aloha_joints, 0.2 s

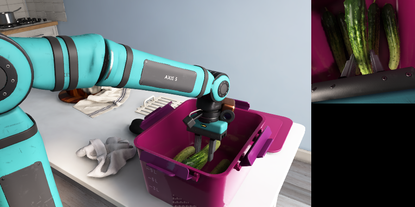R joints 60 -6 120 -2 74 -15, 288 -409 90, -11 11 -99, 70 72 0, 33. Camera -358 -194 606, 89 -10 -44, -14 -99 -6
[1.043, -0.109, 2.102, -0.042, 1.298, -0.256, 0.30]

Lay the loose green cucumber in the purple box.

[1.041, -0.080, 2.141, -0.050, 1.250, -0.248, 0.26]
